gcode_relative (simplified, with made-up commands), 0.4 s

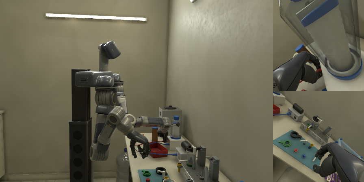R 271 -371 193, 1 0 -100, 99 16 1, 23, tips 15 28 124, 24 66 126, 7 66 125, -10 40 66, -21 40 59. L 469 301 50, 10 19 -98, 16 -97 -18, 8, tips 12 -36 124, 26 -57 125, 10 -60 124, -10 -43 55, -22 -42 51. Base. Camera 274 -1431 622, -2 99 -10, 100 3 2

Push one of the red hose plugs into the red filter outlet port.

T1 G91 G1 X1.2 Y0.1 Z-0.3 A0.0 B0.0 C0.0 S22.8
T2 G91 G1 X-5.4 Y0.9 Z0.1 A0.0 B0.0 C0.0 S15.7
T2 M100 (thumb) -4.2 29.2 10.3
T2 M100 (index) 4.2 -14.8 4.5
T2 M100 (middle) 2.7 -14.5 5.2
M100 (base) 0.2 0.0 0.0
